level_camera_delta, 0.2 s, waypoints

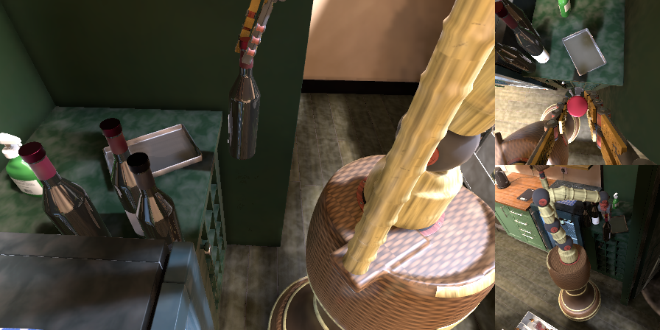R -1 309 651, -34 94 -4, -8 1 100, 31. Camera 1545, 0 71 70, 100 1 0

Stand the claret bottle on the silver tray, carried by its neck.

R410480500500498501497
